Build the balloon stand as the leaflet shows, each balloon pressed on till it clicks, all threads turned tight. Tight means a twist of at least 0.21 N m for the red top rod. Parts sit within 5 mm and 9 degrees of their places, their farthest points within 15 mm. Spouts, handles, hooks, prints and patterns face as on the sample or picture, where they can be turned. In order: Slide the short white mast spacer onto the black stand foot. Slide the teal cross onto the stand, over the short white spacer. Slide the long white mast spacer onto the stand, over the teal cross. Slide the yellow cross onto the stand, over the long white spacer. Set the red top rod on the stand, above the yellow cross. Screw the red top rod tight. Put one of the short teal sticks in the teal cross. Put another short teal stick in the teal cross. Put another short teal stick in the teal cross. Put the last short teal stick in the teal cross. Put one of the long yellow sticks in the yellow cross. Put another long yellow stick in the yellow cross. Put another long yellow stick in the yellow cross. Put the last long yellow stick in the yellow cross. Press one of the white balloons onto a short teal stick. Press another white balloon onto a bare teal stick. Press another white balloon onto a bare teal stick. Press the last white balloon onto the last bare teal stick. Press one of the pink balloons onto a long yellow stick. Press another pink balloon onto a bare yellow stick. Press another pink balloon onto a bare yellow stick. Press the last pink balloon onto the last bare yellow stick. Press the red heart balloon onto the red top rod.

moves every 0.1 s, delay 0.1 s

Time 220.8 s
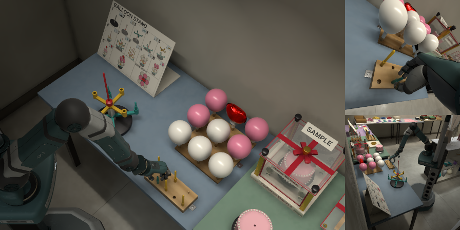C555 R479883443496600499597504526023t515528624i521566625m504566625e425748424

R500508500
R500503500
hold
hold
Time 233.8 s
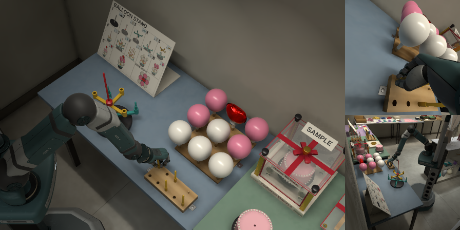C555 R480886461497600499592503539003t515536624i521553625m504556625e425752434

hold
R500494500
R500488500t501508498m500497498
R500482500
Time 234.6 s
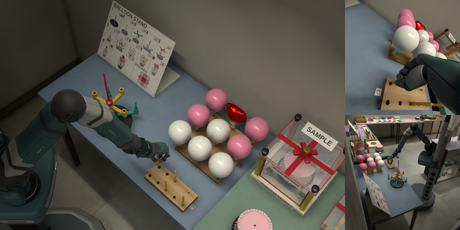C555 R479871461497600499592503539003t515536624i521553625m504555625e415741430

R483451507500497501500i500493498
R476452510500495500500t501510497
R471455512500494500500m500495498
R465459514500493500500m500495497
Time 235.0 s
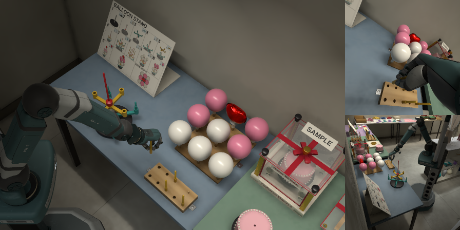C555 R470850465497600498589503545002t515537624i522551625m504556626e397728425

R461463516500492500500
R458468518500491500500
R456471519500490501500
R454474521499489501500
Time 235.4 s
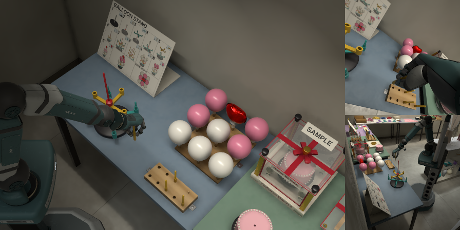C555 R453836472498600498583503556001t515537624i522551625m504556625e379721418

R453476523500487500500
R454476527500486500500
R457476531500486501500
R462477536500486501500
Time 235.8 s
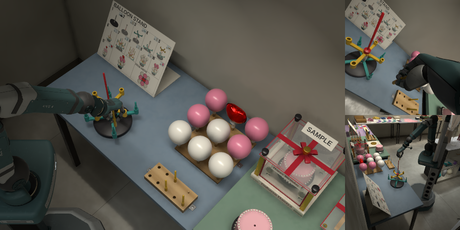C555 R434825482499600497570503571001t515537624i522551625m504556625e366719411

R466477542500486500500
R471478547500486500500
R475479550500487500500
R477483553501488500500
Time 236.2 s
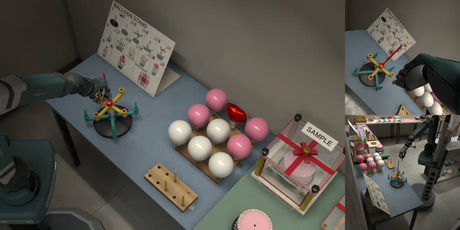C555 R423816499500600496555503584001t515537624i522551625m504556625e366719412

R478488554501489500500
R478496552501490500500
R479505549500490500500
R481516543500492500500
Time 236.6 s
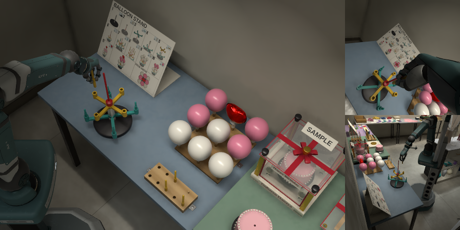C555 R414813520501600496541503591001t515537624i522551625m504556625e371721423

R484526537501494500500
R488537529501495500500
R491545522501496500500
R494548514
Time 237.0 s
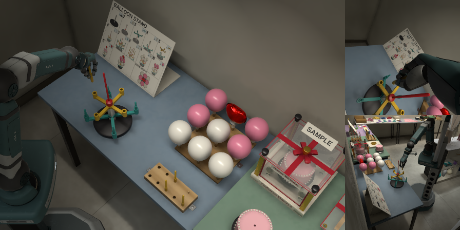C555 R410828533502600496534503594001t515537624i522551625m504556625e375726438

R496546507501499500500
R498534502
R499520501
R499509500t502506498i499498499
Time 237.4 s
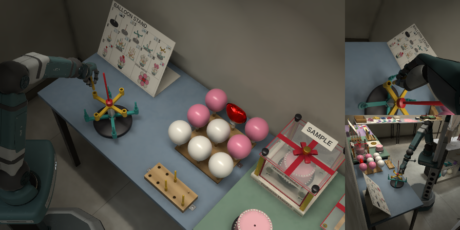C555 R409842535502600497533502594001t515537624i522551625m504556625e378730447

hold
hold
R500500500t501506498
R500501500
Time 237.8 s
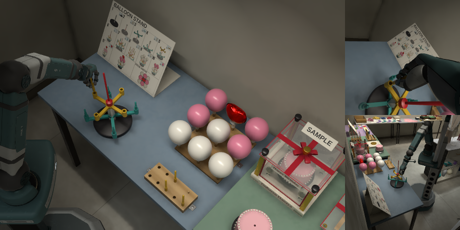C555 R409843535502600497533502594002t516537624i521552625m504556625e378730447

R500504501
R500507502
R500508502
R500507500
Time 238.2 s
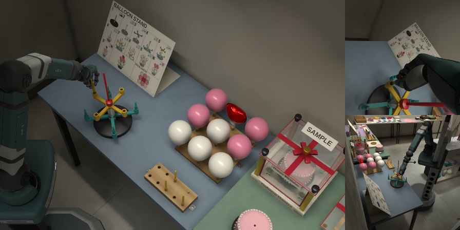C555 R409846535502600497533502594002t516537624i521552625m504556625e379731449

R500506499
R500505499
R500505500
R500505500
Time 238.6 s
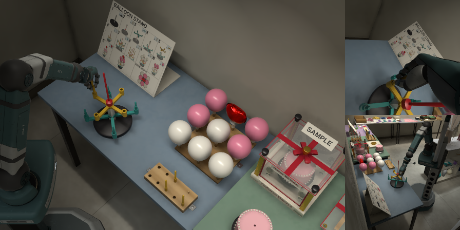C555 R409848535502600497533502594002t516537624i521552625m504556625e379732450

hold
hold
R500504500t500509497i499495498
R500507500t500514495i499492497m501493497
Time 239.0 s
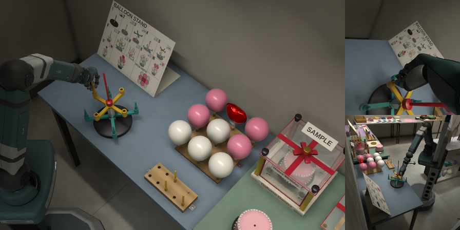C555 R409849535502600497533502594001t516537624i521552625m504555625e380733451

R500508500t501515495i499491497
R500509499
R500510499
R500510499
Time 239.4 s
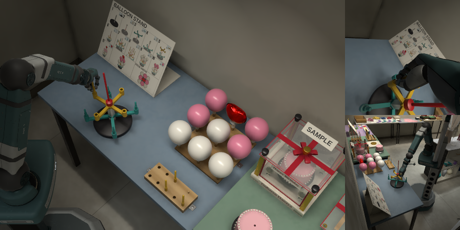C555 R409851535502600498533502594000t515537624i521550625m505556625e380734452

R500510499
R500510499
R500510499
R500510500
